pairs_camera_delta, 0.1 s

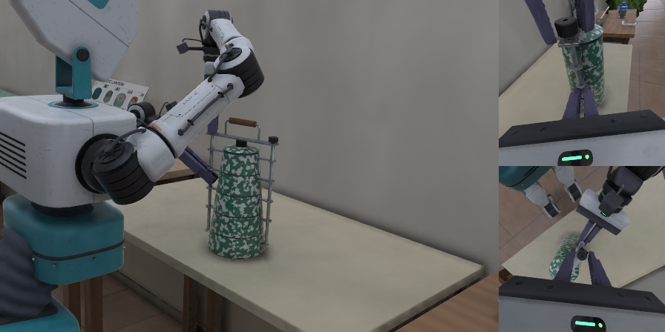R -94 -101 1460, -6 97 25, -1 -25 97, 33. L -99 32 1494, 74 66 -12, -34 22 -91, 8. Base. Camera 588, 6 -97 -25

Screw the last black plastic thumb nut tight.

R: position x=+0 y=+0 z=+0 rotation rx=+0.0 ry=+0.1 rz=+0.0 grip=-33 | L: position x=+0 y=+0 z=+0 rotation rx=+0.1 ry=+0.1 rz=-0.1 grip=-8 | base forward=+0 left=+0 turn_left=+0.0
